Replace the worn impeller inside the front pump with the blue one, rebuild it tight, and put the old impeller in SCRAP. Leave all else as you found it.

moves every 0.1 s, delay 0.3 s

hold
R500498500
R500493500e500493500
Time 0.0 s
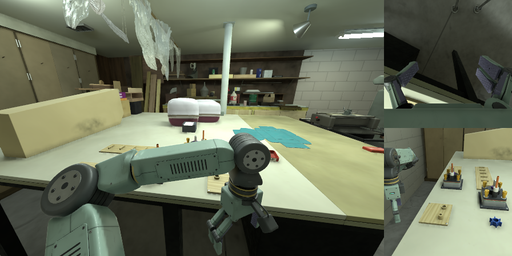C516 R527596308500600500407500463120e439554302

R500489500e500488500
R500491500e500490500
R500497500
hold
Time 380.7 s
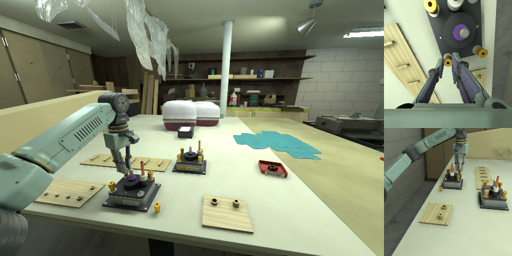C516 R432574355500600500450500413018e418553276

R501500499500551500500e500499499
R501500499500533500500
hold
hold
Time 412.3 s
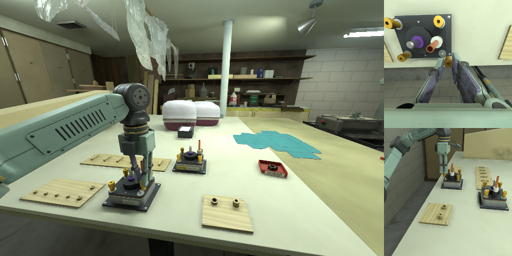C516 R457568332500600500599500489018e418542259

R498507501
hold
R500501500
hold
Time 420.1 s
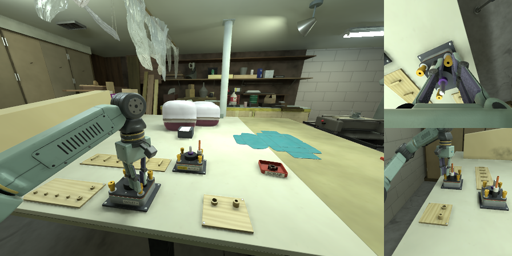C516 R454574333500600500439500421018e413552264

R501500500500555500500e499504503
R501500500500551500500e498508506
R500500500500531500500
R500500500500511500500
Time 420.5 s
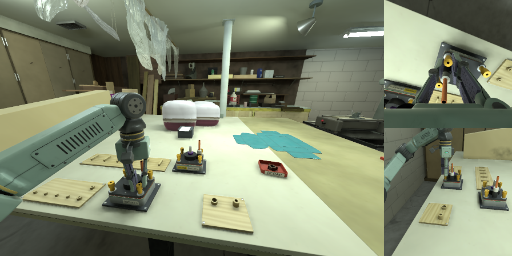C516 R454573333500600500400500492018e413552263

R500500500500502500500
hold
R500500500500500500510
R500500500500499500506
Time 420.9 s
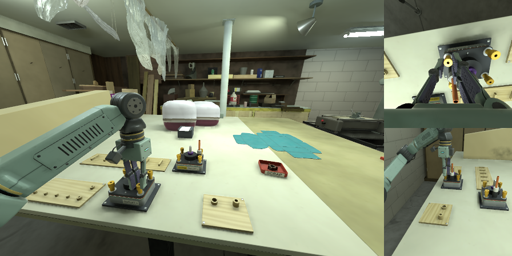C516 R454573333500600500405500530018e412555265

R500500500500494500500
R500500500500476500500e503487490
R500500500500457500500
R500500499500448500500
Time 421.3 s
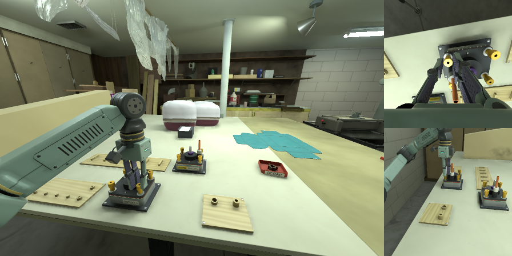C516 R454573333500600500404500529024e412555265

R500500500500446500500
R500500500500447500500e506486490
R500500500500445500500e503494495
R499500500500446500500e501498497
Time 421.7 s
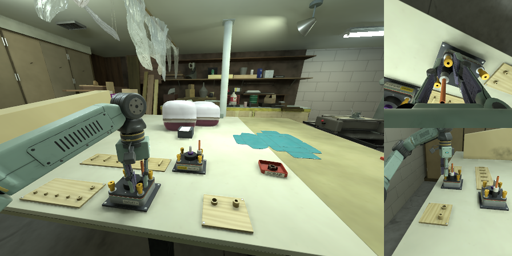C516 R454574333500600500406500466024e414548260

R499499500501446500500e500499498
R500499500501446500500e499502500
R500500500500446499500e499502501
R500501501500446499500e500500500
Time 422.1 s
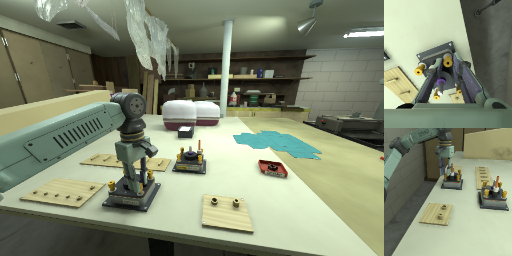C516 R454573333500600500461500408024e416543257

R500500500500446500500e500499500
R500500500500447500500e499501501
R500500500500447500500e499502502
R500500500500447500500e500500501
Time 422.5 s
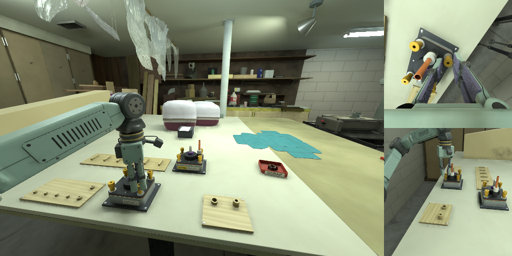C516 R454573333500600500542500409024e416544257

R501500500500446500500e501499500
R500500500500447500500e500501501
R500500500500449500490e500501501
R500500500500468500500
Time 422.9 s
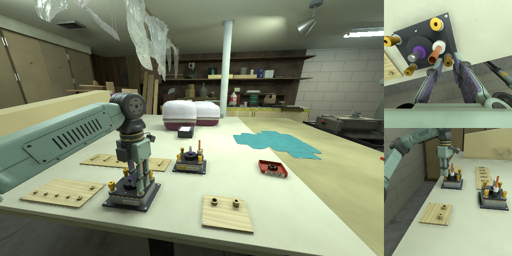C516 R454574333500600500594500467024e416544257

R500500500500490500500
R500500500500519500500
R500500501500543500500
R500500501500553500494
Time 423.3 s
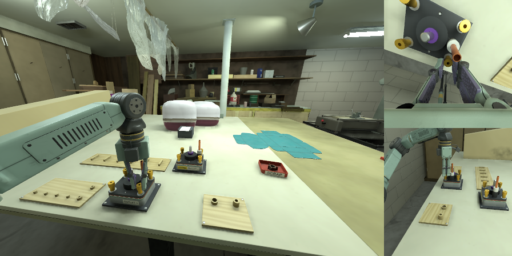C516 R454573333500600500597500525018e416544257

R500500501500555500500e494516512
R500500501500554499500e497509507
R500500501500554500500e499504503
R500500501500554500500e501499499
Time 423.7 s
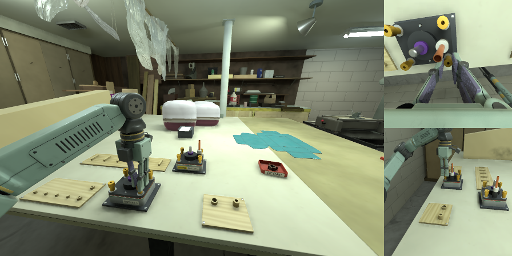C516 R454573333500600500593500463018e414550262

R500500501500553500500e501497498
R500500501500555500500e500501501
R500500501500555500500e500501501
R500500501500555500500e500499499
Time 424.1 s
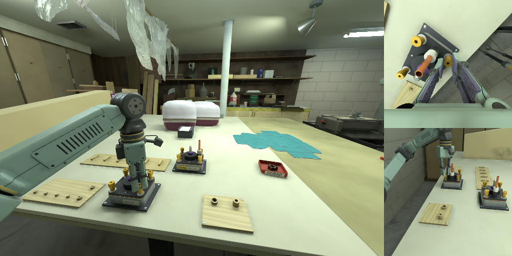C516 R454573333500600500537500407018e413552263

R500500501500554500500e500499499
R500500501500554500500e500500500
R500500501500554500500e500500501
R500500501500554500500e500500501
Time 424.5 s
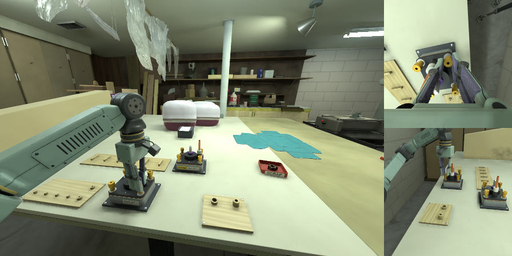C516 R454574333500600500456500410018e413552263

R500500501500554500500e500500500
R500500501500554500500e499506504
R500500501501551500500e498507505
R500500501501532500500
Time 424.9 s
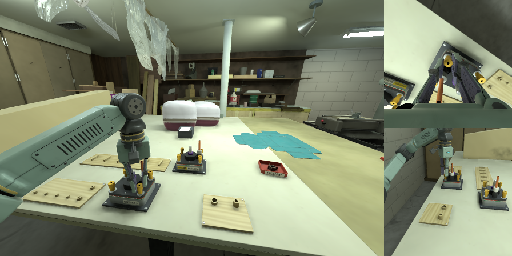C516 R454574333500600500404500472018e413553264

hold
hold
R501500501500500500500
R501500501500500500510
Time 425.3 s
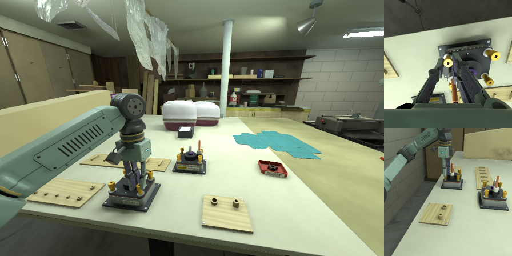C516 R454574333500600500405500530018e412555265

R500500501500498500505
R500500500500494500500
R500500499500476500500e503488489
R500500499500456500500
R500499500500447500500
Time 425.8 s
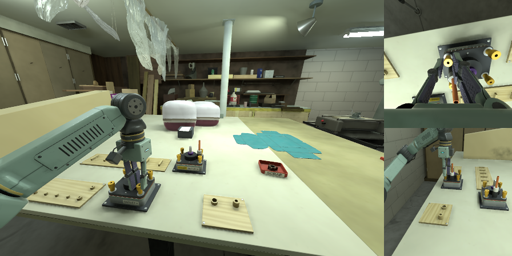C516 R454574333500600500404500529023e412555265

R500499501501447500500e510475482
R499500500501446500500e506484488
R500500499500447499500e501497497
R500500500500447499500e500500499
